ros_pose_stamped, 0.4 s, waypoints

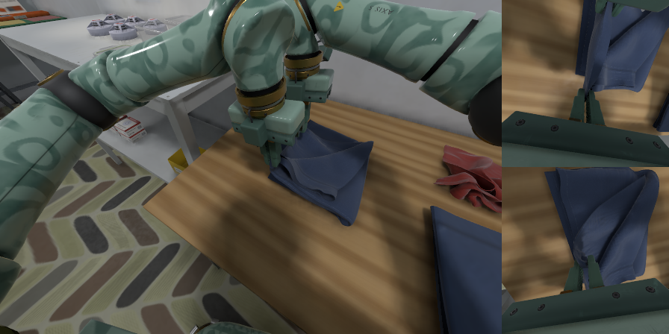R 622 -30 875, -5 -17 -98, -31 -93 18, 11. L 497 21 877, 4 -20 -98, -36 -91 17, 6. Base. Head 12 50. Camera 263 16 1125, 63 13 -77, 21 -98 0
right_pose: {position: {x: 0.6223, y: -0.0300, z: 0.8750}, orientation: {x: 0.983, y: -0.158, z: -0.013, w: 0.091}}
right_gripper: {position: 0.0109}
left_pose: {position: {x: 0.4965, y: 0.0211, z: 0.8773}, orientation: {x: 0.978, y: -0.182, z: 0.040, w: 0.097}}
left_gripper: {position: 0.0056}
base: {forward: 0.0000, left: 0.0000, turn_left: 0.000}
head: {pan: 0.209, tilt: 0.871}

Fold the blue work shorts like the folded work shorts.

right_pose: {position: {x: 0.6313, y: -0.0037, z: 0.8353}, orientation: {x: 0.983, y: -0.159, z: -0.009, w: 0.089}}
right_gripper: {position: 0.0083}
left_pose: {position: {x: 0.5056, y: 0.0474, z: 0.8368}, orientation: {x: 0.978, y: -0.182, z: 0.040, w: 0.096}}
left_gripper: {position: 0.0047}
head: {pan: 0.206, tilt: 0.871}
